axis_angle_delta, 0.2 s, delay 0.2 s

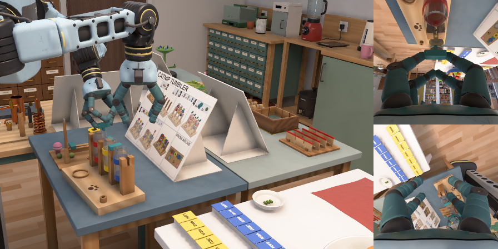R 404 -340 330, 0 1 -100, -100 4 0, 45, tips 18 -31 131, 19 30 131, -19 31 131, -19 -30 131. L 315 -51 208, 25 -54 -80, 91 41 0, 33, tips 19 24 130, 19 -25 131, -19 -5 125, -19 5 125. Base. Camera 361 -1252 661, 16 92 -36, 99 -16 4

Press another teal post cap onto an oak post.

right position: 0.0 0.1 0.0; gripper: 4.5; thumb: 0.0 -0.1 0.1; index: 0.0 0.0 0.0; middle: 0.0 0.0 0.0; ring: 0.0 0.0 0.0
left position: 0.1 -0.7 -2.0; rotation: -0.50 -0.18 0.85 2.7; gripper: 1.8; thumb: 0.0 -3.2 -1.5; index: 0.0 4.8 -3.1; middle: 0.0 2.5 -1.9; ring: 0.0 -2.5 -1.9
base: 0.0 0.0 0.0
